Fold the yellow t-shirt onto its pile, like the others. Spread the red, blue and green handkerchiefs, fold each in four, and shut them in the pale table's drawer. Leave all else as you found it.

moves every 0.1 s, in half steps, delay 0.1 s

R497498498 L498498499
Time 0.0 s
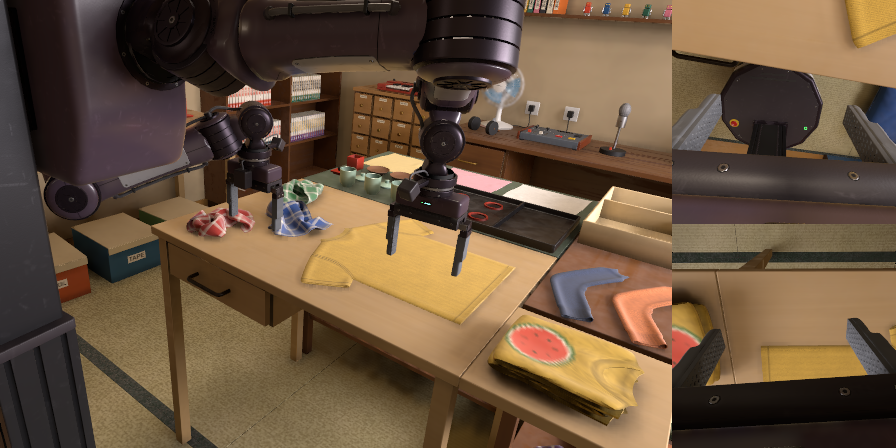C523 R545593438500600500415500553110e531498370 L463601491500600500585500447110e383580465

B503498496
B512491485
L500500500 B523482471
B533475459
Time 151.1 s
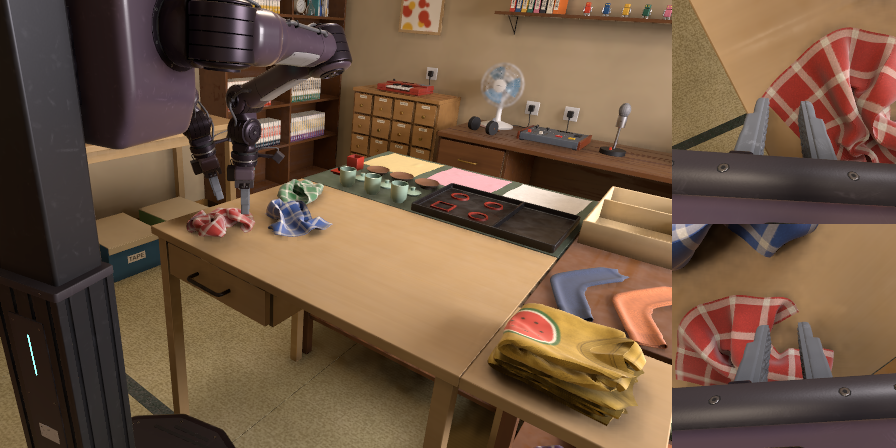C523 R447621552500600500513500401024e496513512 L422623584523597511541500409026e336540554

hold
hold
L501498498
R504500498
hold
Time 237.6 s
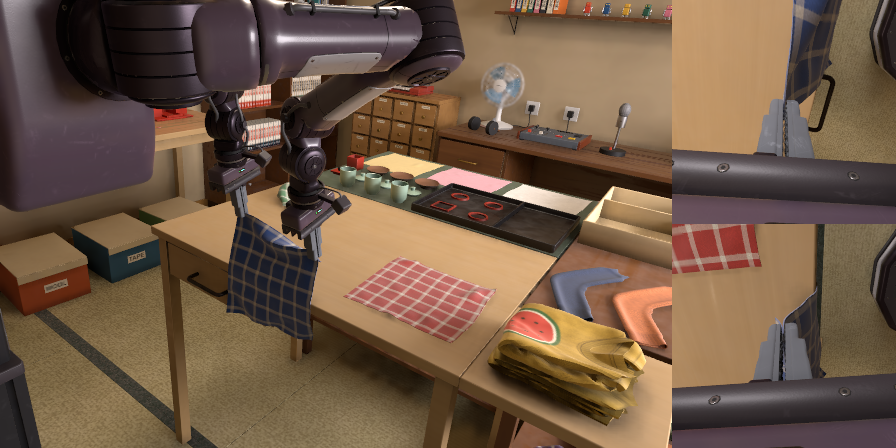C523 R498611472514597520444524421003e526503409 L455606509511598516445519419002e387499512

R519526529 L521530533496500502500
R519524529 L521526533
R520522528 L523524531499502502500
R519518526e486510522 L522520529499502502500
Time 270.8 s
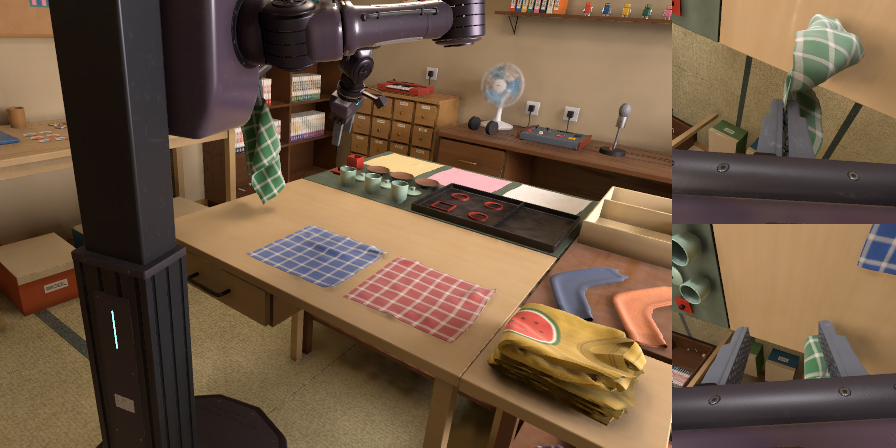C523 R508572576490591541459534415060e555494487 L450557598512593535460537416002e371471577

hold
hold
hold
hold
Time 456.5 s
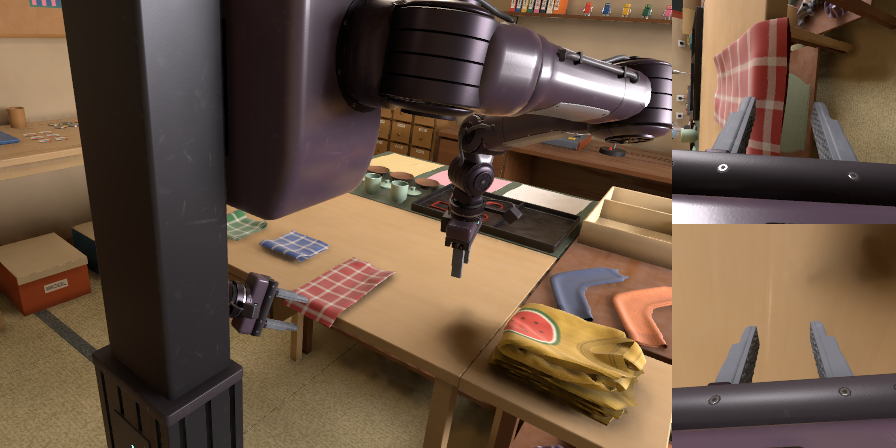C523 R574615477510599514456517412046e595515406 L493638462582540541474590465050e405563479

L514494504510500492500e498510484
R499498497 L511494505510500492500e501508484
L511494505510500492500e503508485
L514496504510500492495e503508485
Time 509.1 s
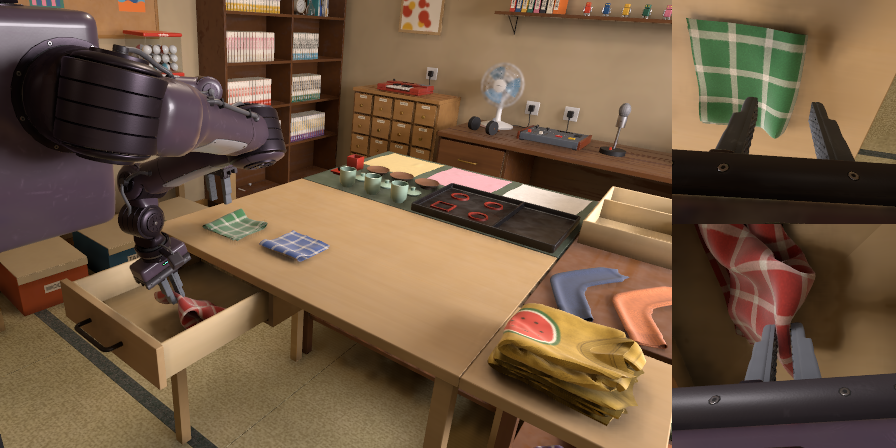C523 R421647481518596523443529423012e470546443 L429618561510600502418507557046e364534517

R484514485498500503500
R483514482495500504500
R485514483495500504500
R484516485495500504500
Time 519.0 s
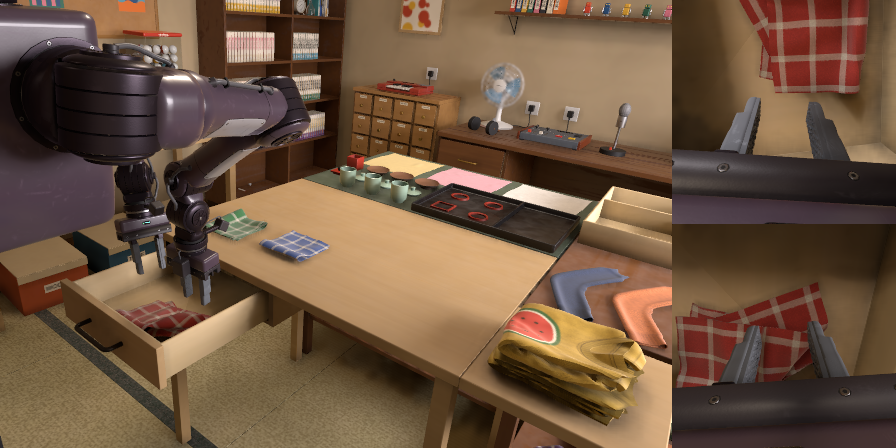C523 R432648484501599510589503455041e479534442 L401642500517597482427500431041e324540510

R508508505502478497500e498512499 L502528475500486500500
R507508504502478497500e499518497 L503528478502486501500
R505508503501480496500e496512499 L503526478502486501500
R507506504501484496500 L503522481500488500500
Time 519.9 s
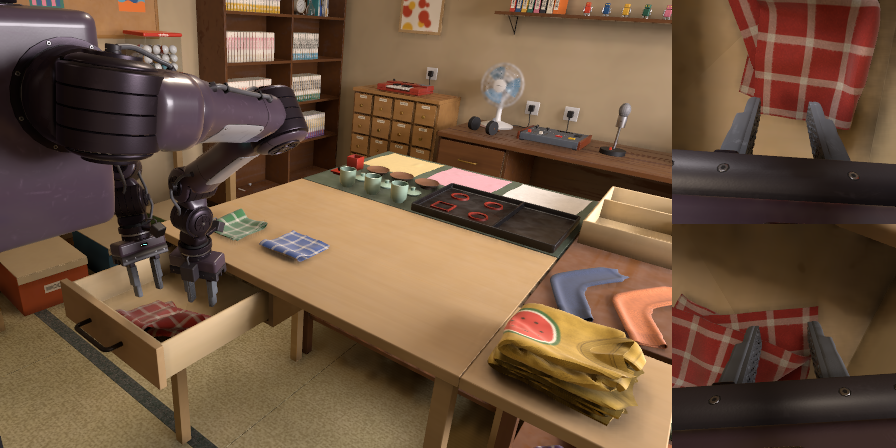C523 R434651487503599511597500475041e479536442 L402651494519597485437500422041e325544509

L501498498
L503498499
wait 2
L499498497
hold
R499500497 L499500497
R499506497e499514497 L499506497502500501500
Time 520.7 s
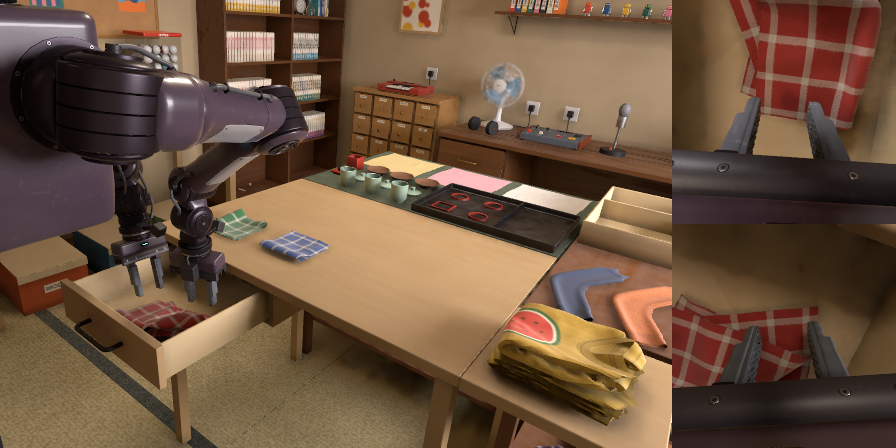C523 R434651487503599511597500475041e479536442 L402651494519597485437500422041e326544509

R501512496e501522496 L499512494
R502514497e498524496 L499514494502502501500
R502514497501502498500e499522494 L499514494503502502500
R499516494e495518497 L499516494503502502500
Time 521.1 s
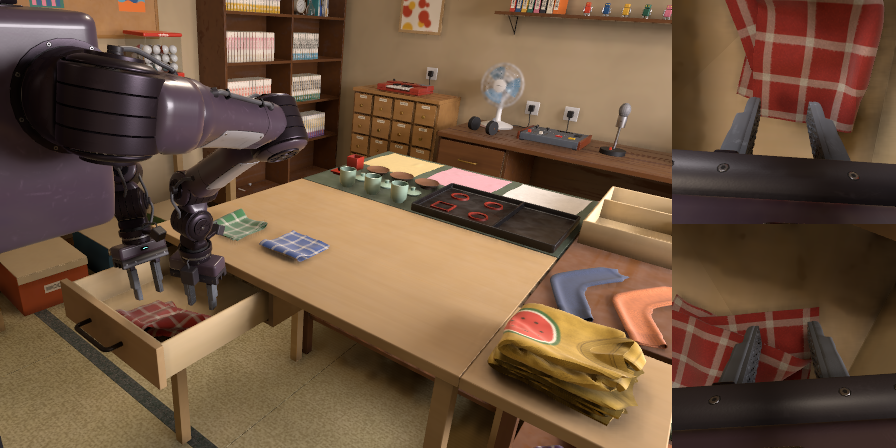C523 R434654486503599511597500475041e479541441 L402653493518597486437500423041e327546509

R501518496e493512500 L497516493503502502500
R501516496 L497516493503502502500
R499514497 L499514494501502503500
R499512497 L499510497501502503500
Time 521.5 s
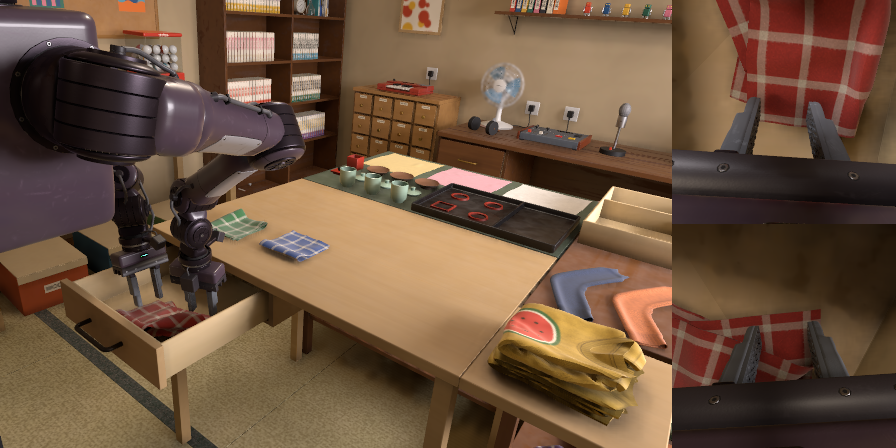C523 R434658486503599511597500474041e478543441 L402658492516598487436500424041e329548509

R501508496 L499508497
hold
hold
hold
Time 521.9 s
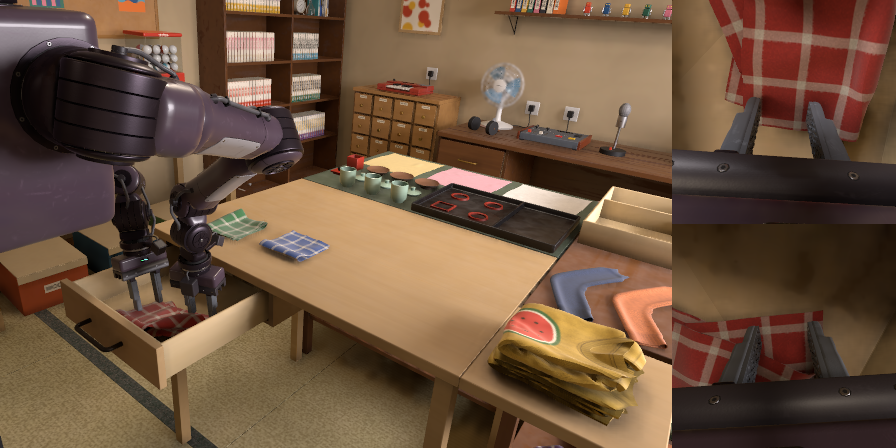C523 R434659486503599512597500474041e477544441 L401659492515598487435500424041e330549509

R501500498
R501504498 L501500498
R500506500 L501502498
R500506500 L499502497
R500506500
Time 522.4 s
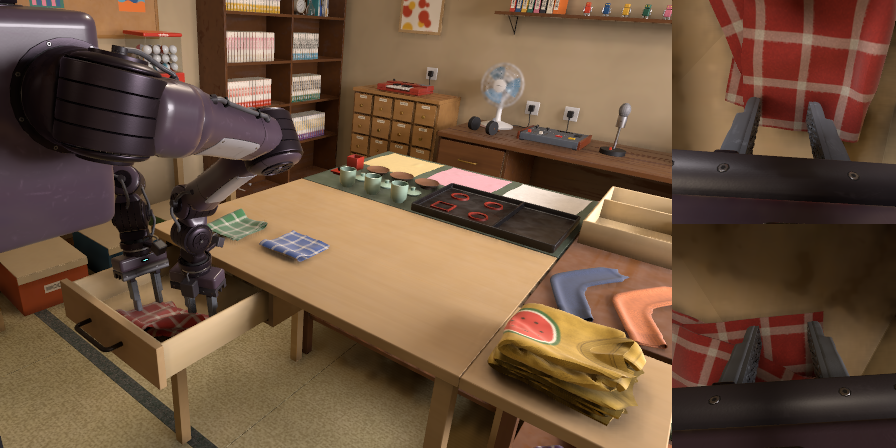C523 R434661486503599511597500474041e477545441 L402659492515598487435500424041e330549509

R501506498 L499500497
R501508498 L501502498
R501510498 L501502498
L501502498
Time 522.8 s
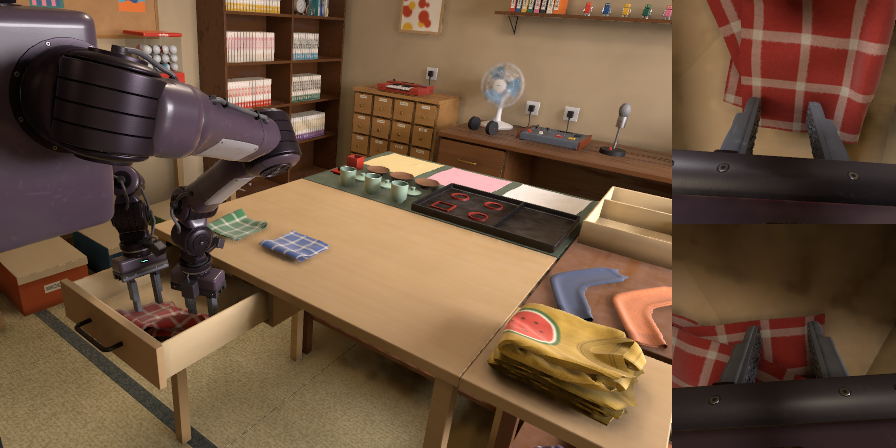C523 R434661486503599512597500474041e476545441 L402660492515598487435500424041e330549509

L501502498
R501508498501500498495 L501502498500500500496
hold
L499500497
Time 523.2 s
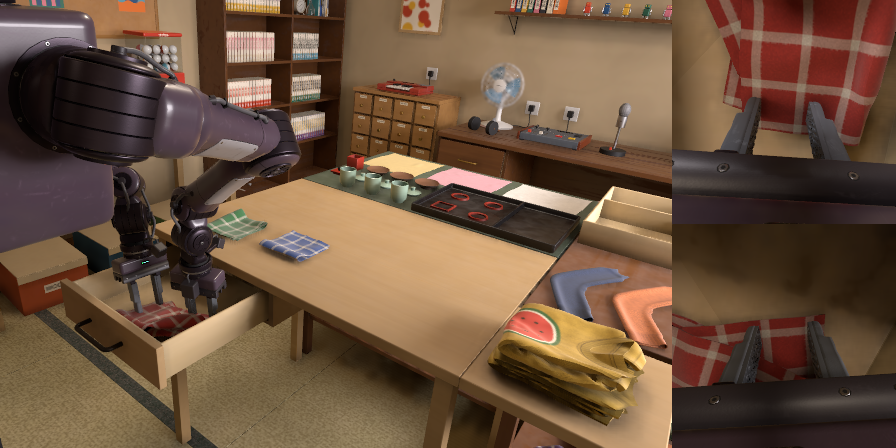C523 R434661486503599512597500474041e476545441 L402661492515598487435500424041e330550509

L499500497502500501505
L500502500502500501515
R502506497
R502506497500500500495 L501500498500500500497
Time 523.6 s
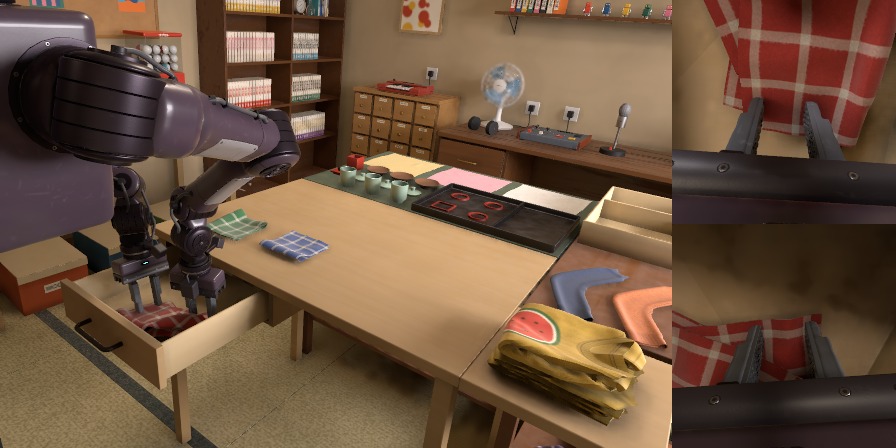C523 R434661486503599512597500474037e476545441 L402661492514598488435500424035e331550509

L501502498
hold
hold
R502508497
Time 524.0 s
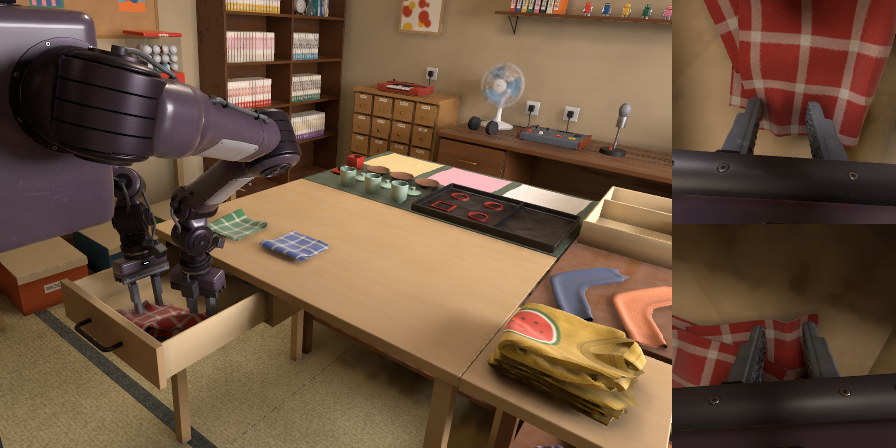C523 R434661486503599512597500474033e476545441 L402661492514598488435500424033e331550509

hold
R502508497501500498496 L500502500501500498495
L500504500
hold
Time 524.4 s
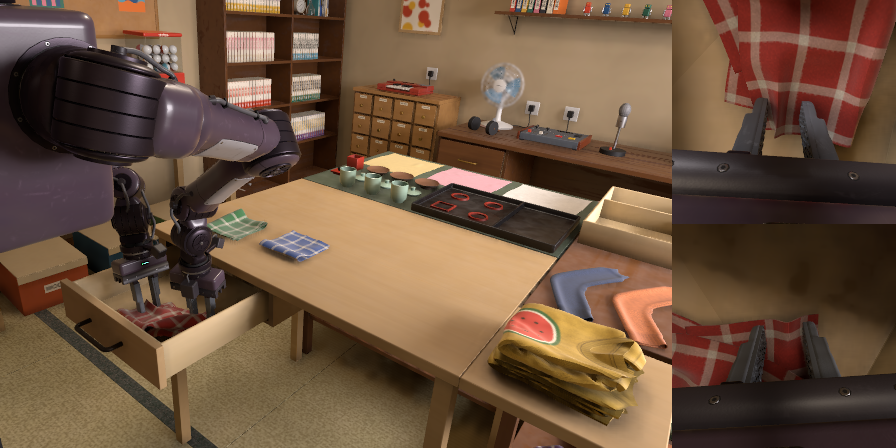C523 R434661486503599512597500474030e476545441 L402661492515598488435500424028e330550509

hold
R504508498500500500494 L500502500500500500497
hold
R502510497
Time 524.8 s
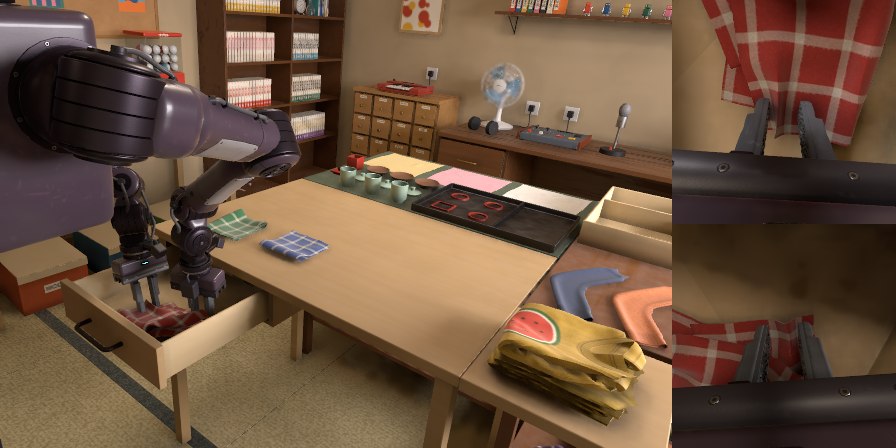C523 R434661486503599512597500474025e477545441 L402661492515598487435500424026e330550509

hold
R502508497500500500496 L500504500502500501495
hold
R502510497
hold
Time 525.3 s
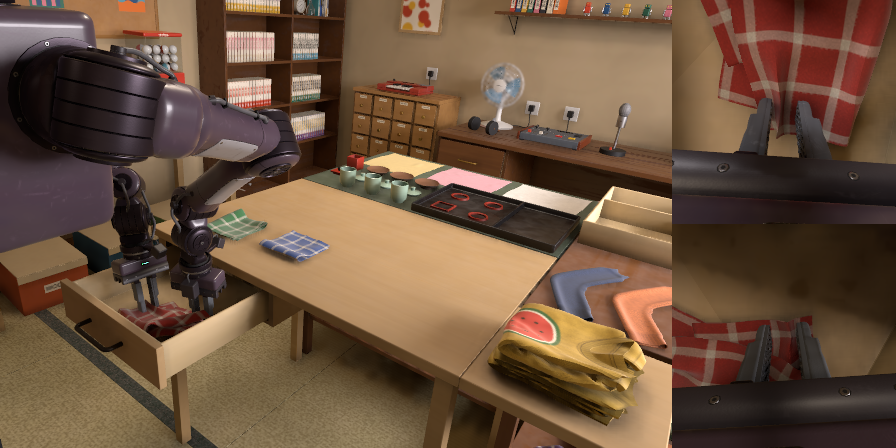C523 R434661486503599512597500474022e476545441 L402661492514598488435500424021e331550509

R502508497501500498494 L500502500501500498496
hold
R502510497 L500504500
hold
R502510497500500500496 L500504500500500500495
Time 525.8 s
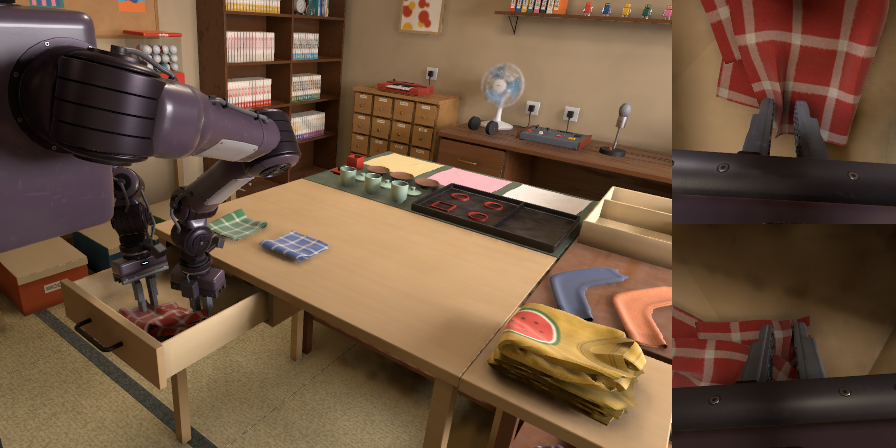C523 R434661486503599512597500474017e476545441 L402661492515598488435500424018e330550509

R502508497
hold
hold
R502508497498500499493 L502504501502500501493
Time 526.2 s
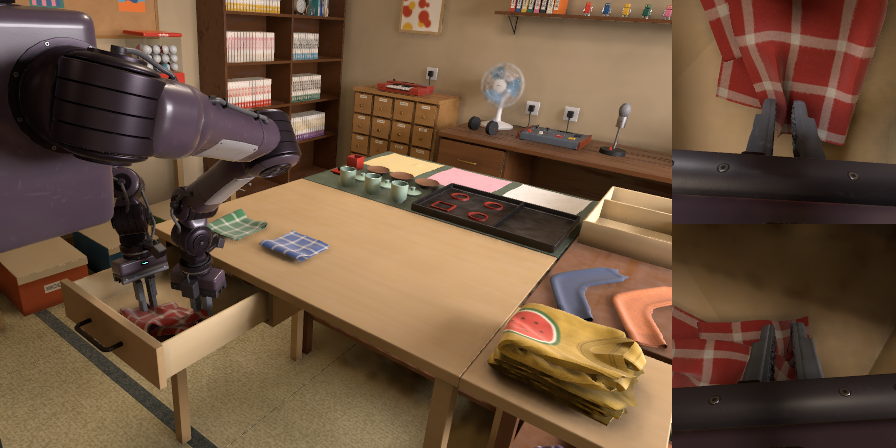C523 R434661486503599512597500474015e476545441 L401661492515598487435500424014e330550509

R502508497498500499493 L500502500502500501493
hold
L499504497
hold
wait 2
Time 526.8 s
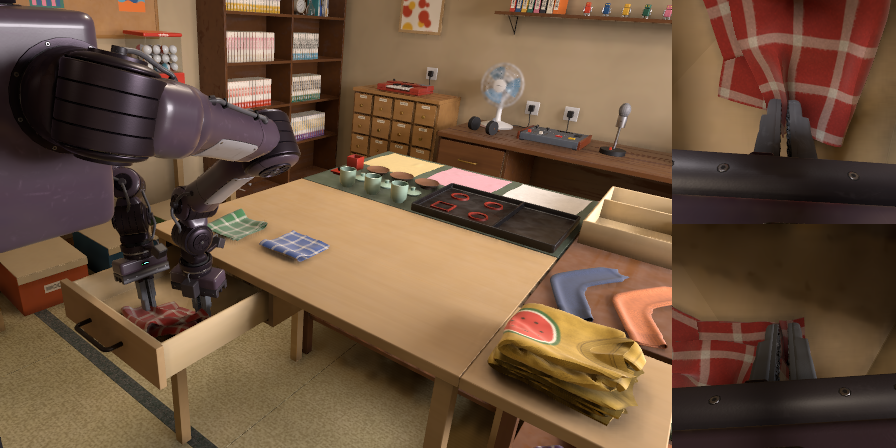C523 R435661486504599512597500474007e476545441 L402661492514598488435500424005e331550509

hold
hold
hold
hold
hold
hold
hold
hold
hold
L499504497
hold
hold
R501510496
hold
R501508496
hold
hold
hold
hold
hold
L499502497
hold
L499504497
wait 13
R501510496
hold
R501508496
L499506497
L499504497
hold
hold
R501510496
hold
R501508496
hold
hold
hold
R501494496 L499490497
R502478494502502501500 L499476497
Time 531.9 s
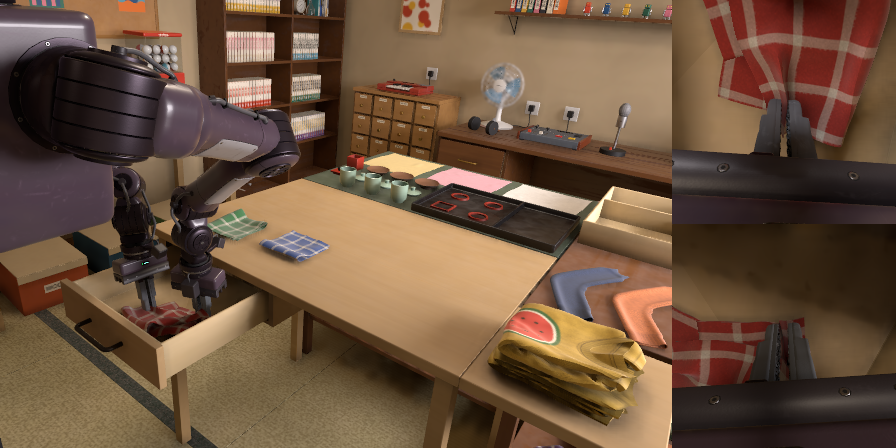C523 R435661486504599511597499474006e477545441 L401660492514598488435500424004e330550509

R502470494502502501495 L503468499501500498495
R503468492500502500500 L502468497
R503470492500502500500 L502472497
R503472495500504500500 L501474498
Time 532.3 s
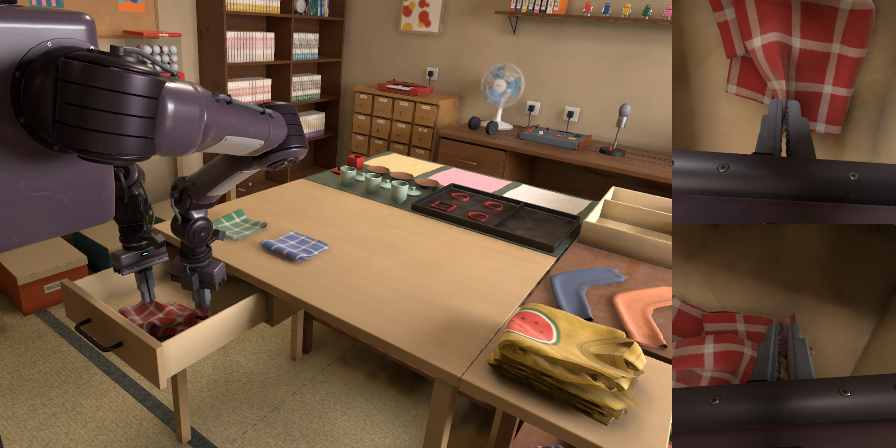C523 R435654485503599512596500472004e480541440 L402654492515598488435501424004e328547509

R504476491501512503500 L504474498497500501500
R507476485501518503500 L505476496
R509476482499522504500 L505476496500500500500
R506478483499522504500 L505476496
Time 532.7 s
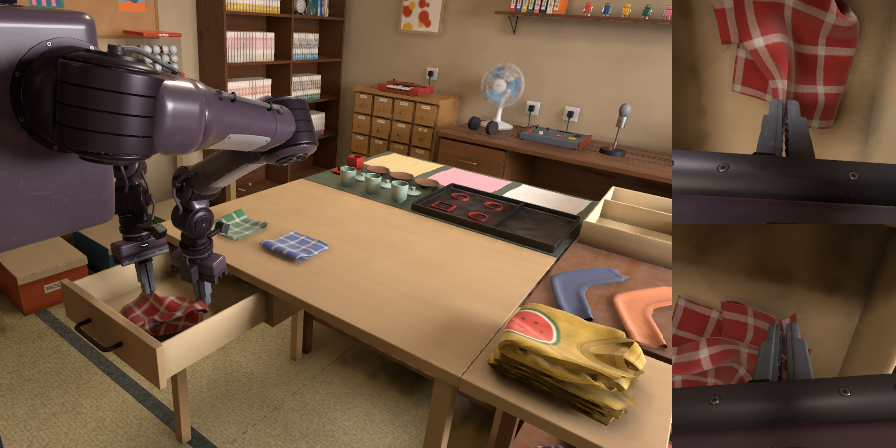C523 R436649483502599511592502461004e485539438 L403648492515598487435500424003e327545510

R508478484499522504500 L505478496
R509478482499522504500 L505478496500498500500
R506478483500524507500 L505476496
R508478484498524506500 L505476496
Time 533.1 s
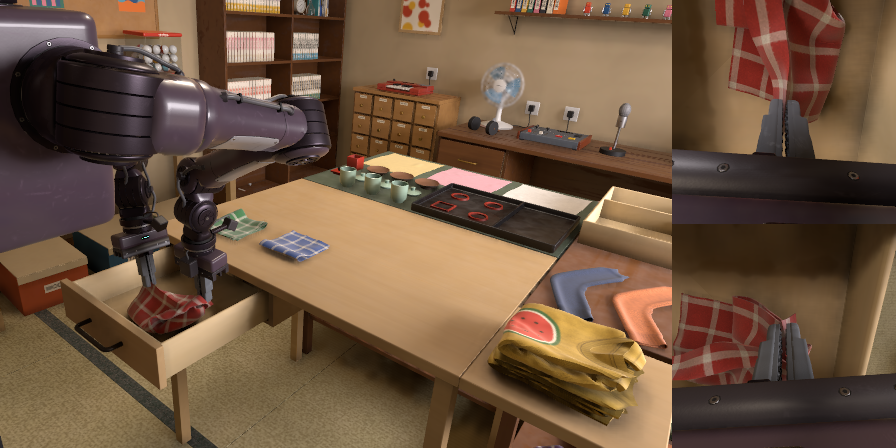C523 R438644480500599511583506445004e490538434 L404643491515598487436500423003e327543510

R508476484499522504500 L506478494
R506476483499522504500 L505478496500498500500
R508478484499522504500 L505476496
R508478484499522504500 L505476496
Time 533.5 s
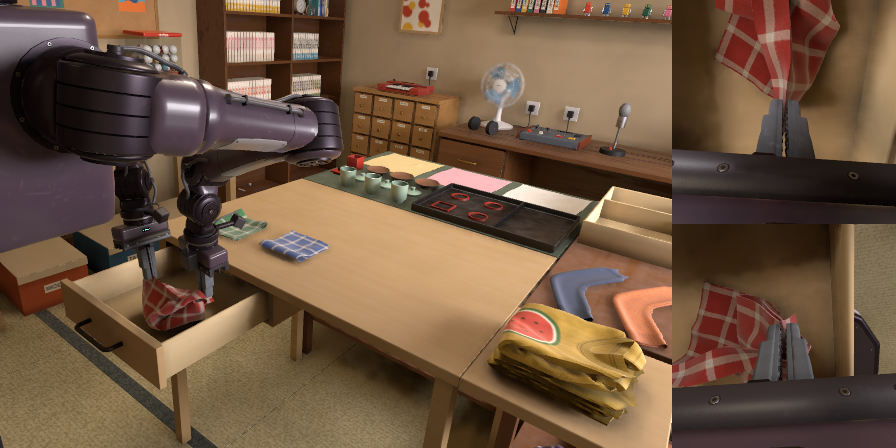C523 R440639476499599511573508432004e495537430 L405638491515598487436500423003e327542510

R508476484499522504500 L505478496
R508476484499522504500 L503478495
R508478484498522506500e517490485 L505476496500498500500
R506478483498522506500 L505476496
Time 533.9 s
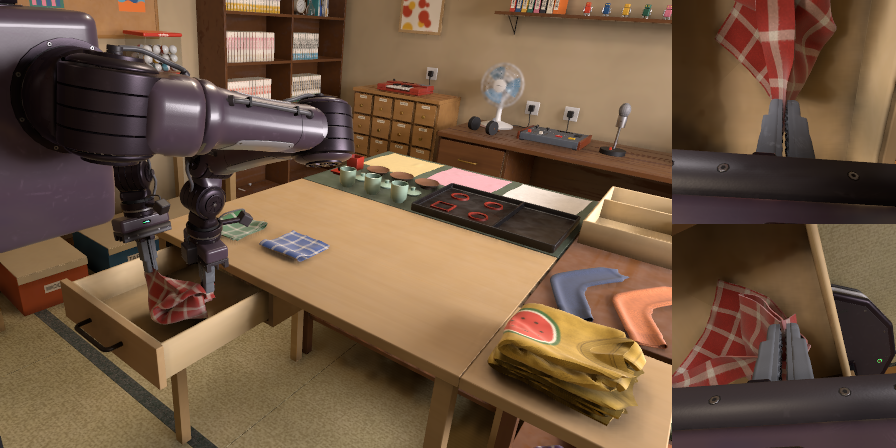C523 R441634473497599511560511420004e499535427 L406633490515598487437500423003e327540511

R508478481499522504500 L506476494
R508478484499520504500 L503478495
R504486491501514503500 L502488497
L501496498
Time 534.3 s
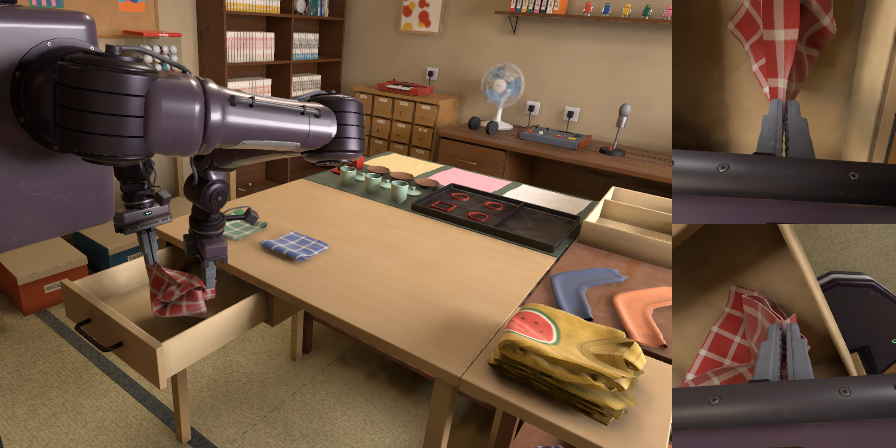C523 R443630471495599511547512413004e502534423 L407629490515598487437500422003e327539511

hold
hold
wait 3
R501500498500500500540
R501498498500500500540
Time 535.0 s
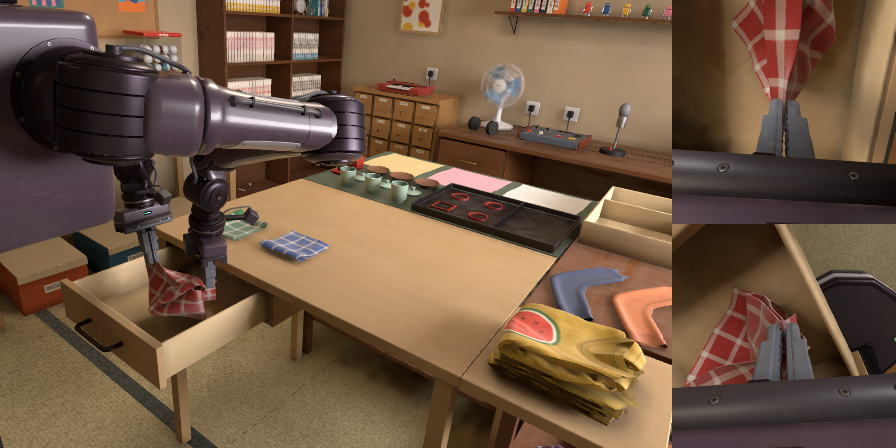C523 R443630471495599511547512413004e502534423 L407629490515598487437500422003e327539511

R499498497500500500540
R499498497500500500540
R499500497500500500540
R501500498500500500534
hold
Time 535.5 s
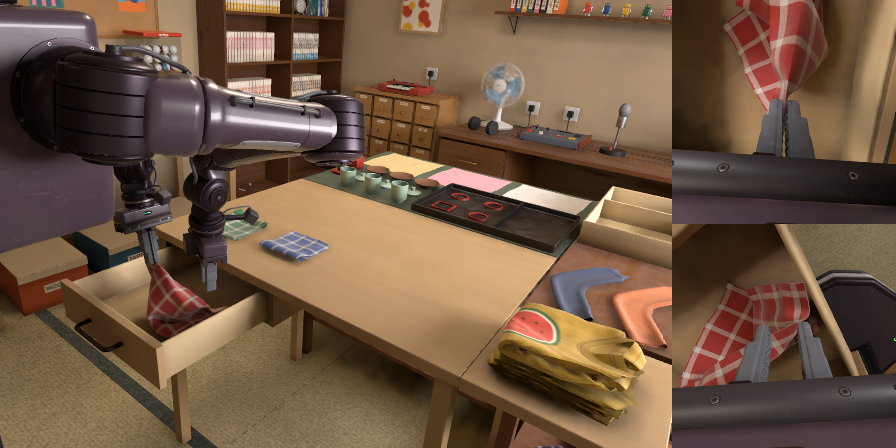C523 R443630471495599511547512413038e502534423 L407629490515598487437500422003e327539511

hold
hold
hold
hold
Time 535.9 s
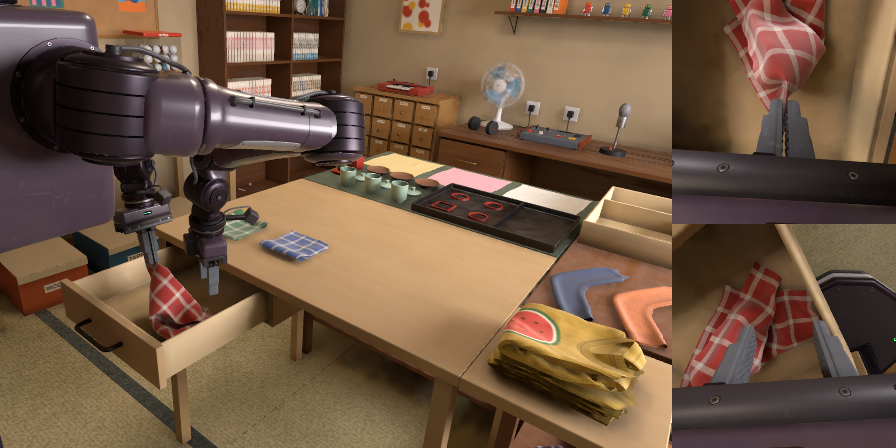C523 R443630471495599511547512413051e502534423 L407629490515598487437500422003e327539511

hold
R501496496
R504488493502506504500
R509478489502512508500
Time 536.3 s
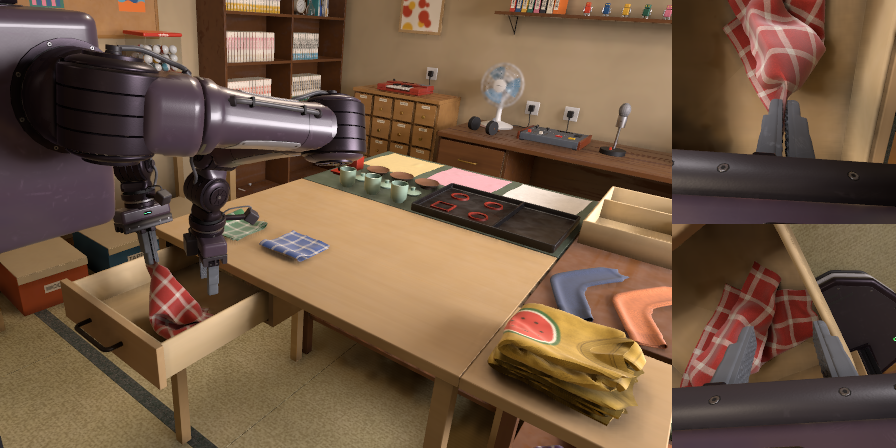C523 R443629470494599511545513412051e503534422 L407629490515598487437500422003e327539511

R511478486500514507500 L503492495
R510484485500514507500 L506488494501498498500e507490504
R509488487499516509500 L506486494e507490504
R511490486499518509500 L503484495
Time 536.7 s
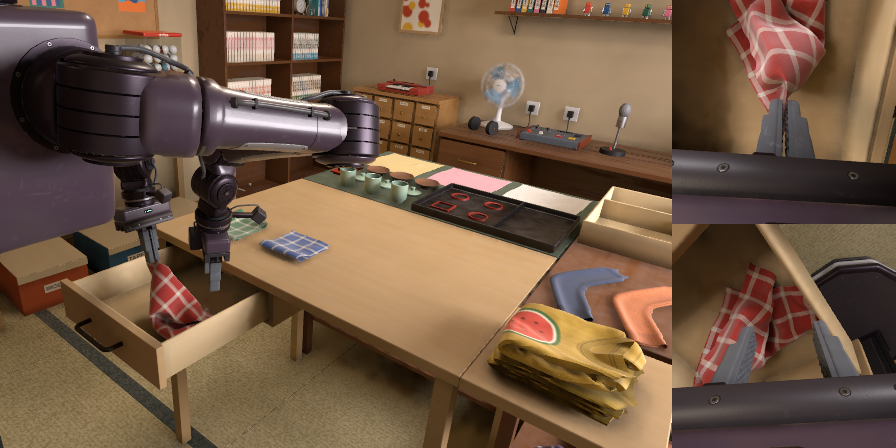C523 R445625468489599512534515407051e508533416 L408627489516598488438501422003e327538512

R513490487499520509500 L506482494501500498500
R511490486501520510500 L506480494
R510492485500522512500 L507480493501498498500
R513494484500524512500 L507480493499498497500
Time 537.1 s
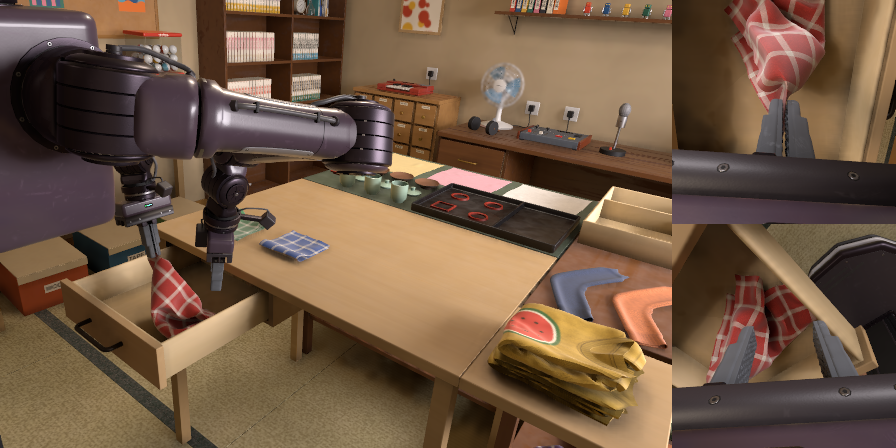C523 R448623465484598514517516403051e512534408 L409624488517598488438502422003e327537512

R513494484500524512500 L509478494
R511494486500522512500 L509476494501500498500
R511496486500522512500 L507476493501500498500
R513496484498524511500 L507478493499498497500
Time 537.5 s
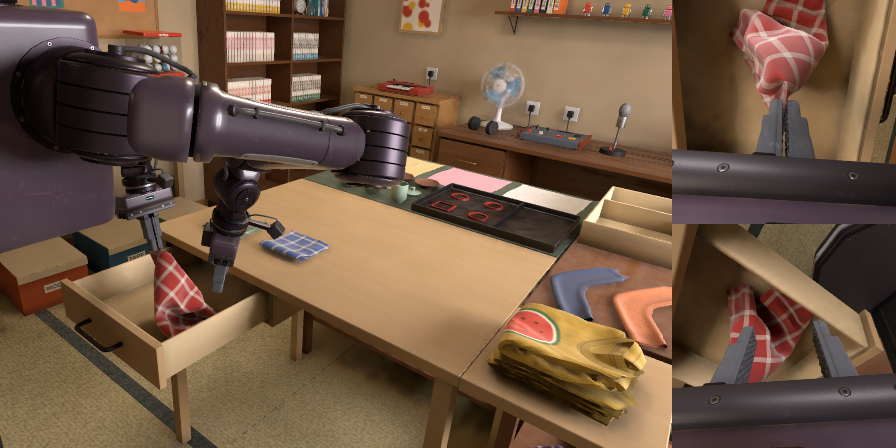C523 R451622462478596517498517401051e515535399 L411619487519598488438503421003e328536512

R511496486498524513500 L509476494501498496500
R511498486498524513500 L509476494
R511500483498524513500 L507476493501500498500
R510500485498524513500e508496462 L507476493499500497500
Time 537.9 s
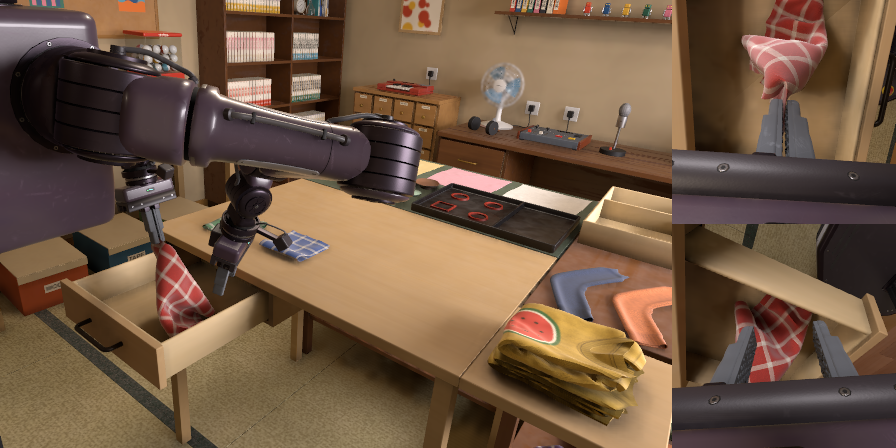C523 R454622459472594520478514403051e517537389 L413614486521597489439504421003e328534513

R510500485498522513500e505500463 L509476494499500497500
R511500486498520513500e503502462 L508478495499498497500
R510502485498520513500 L507478493
R509504487497520512500 L507478493501500498500
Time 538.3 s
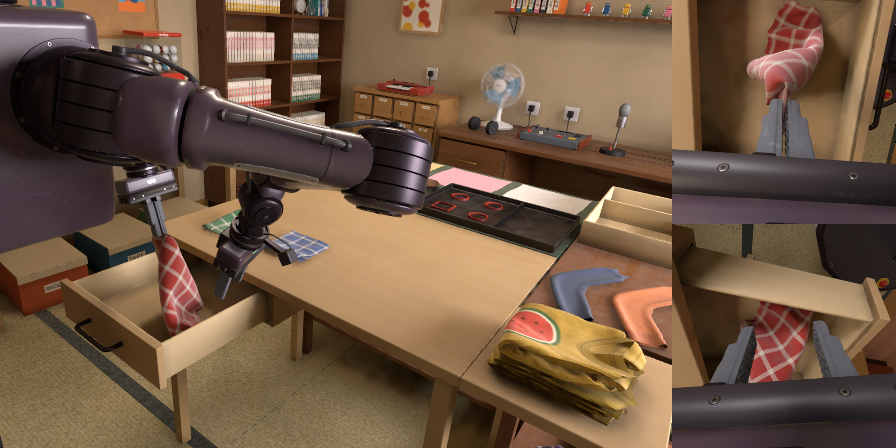C523 R456622456466591524461509408051e518536380 L414609485523597489440505420003e328533513

R508504488497520512500 L506480494502500497500
R507504490500518512500 L506482494
R507504490499516509500 L506482494
R506504487499516509500 L506482494499498497500
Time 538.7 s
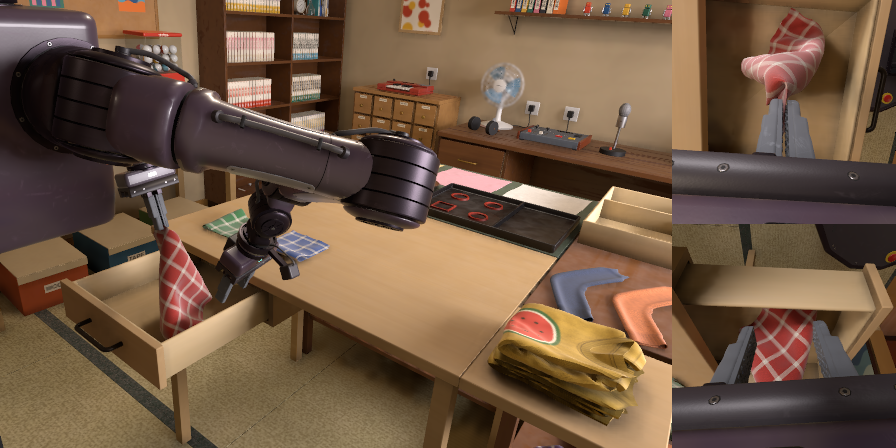C523 R458624454462589527448504415051e518537374 L416605484524596489440506420003e330532514

R507504490499514509500 L505484496
R505504492497512508500 L502486497
R502502494499508504500
R499500497
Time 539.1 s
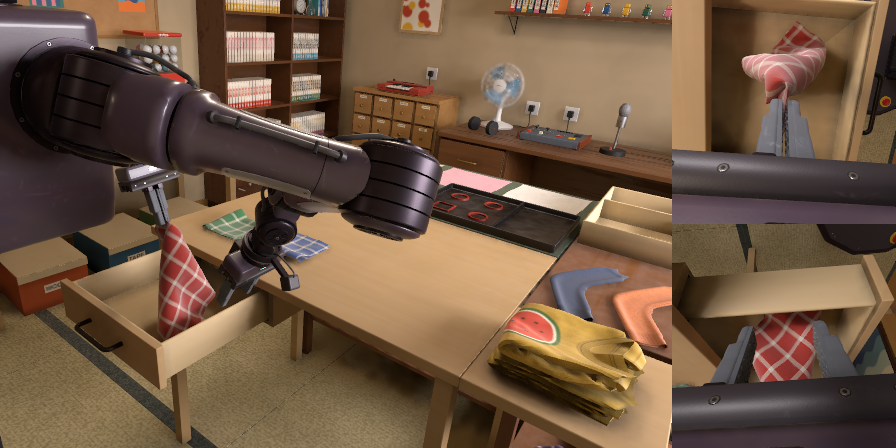C523 R459625452460587530440500420051e518537369 L417602484526596489441507420003e330531514

L498498499
hold
hold
hold
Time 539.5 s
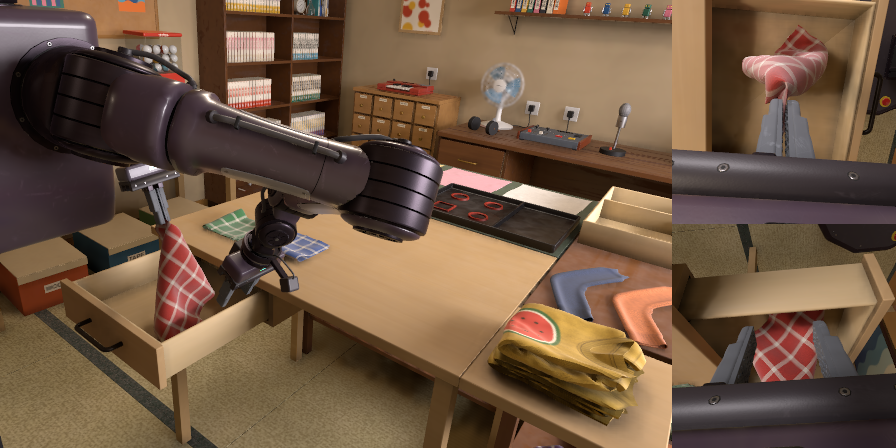C523 R459625453460587530440500420051e518537369 L417602484526596489441507420003e330531514

hold
R498500499 L498500499
hold
hold
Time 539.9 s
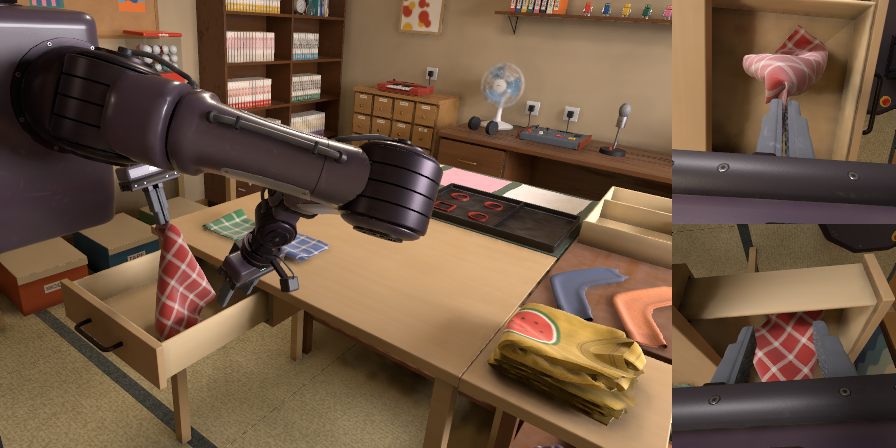C523 R459625453460587530440500420051e518538369 L417602484526596489441507420003e330531514

hold
hold
R498500499 L498496499
Re500496507 L498492499e500490500
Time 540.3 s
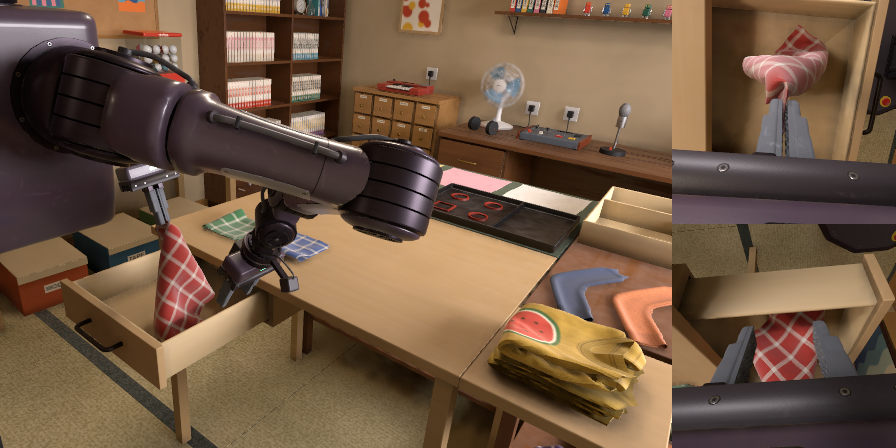C523 R459625453460587530440500420051e518538369 L417602484526596489441507420003e330531514

Re500492507 L499486497e500482500
Re498488506 L499480497e502480501
Re499486509 L499476497e500476500
Re498484511 L498472499e500472500
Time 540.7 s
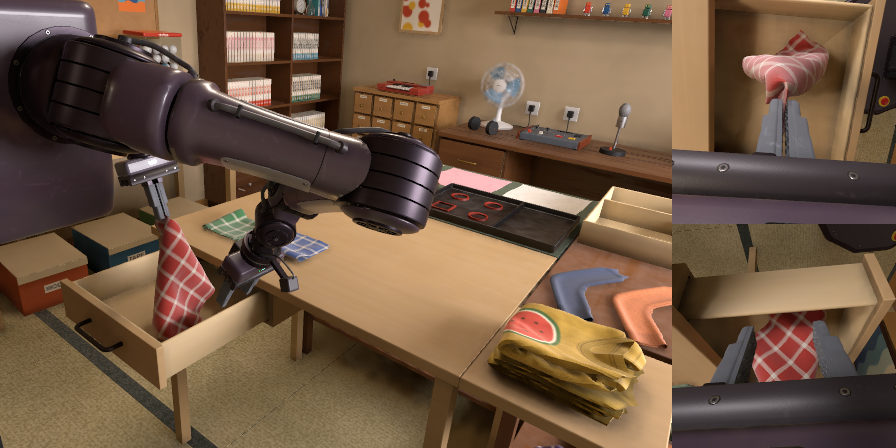C523 R459625453460587530440500420051e518535370 L417598484526596489441507420003e330526514

R498500499e498482511 L498466499e500468500
Re497480512 L498462499e500464500
Re495480511 L499460497e502462501
Re495478511 L499460497e502460501
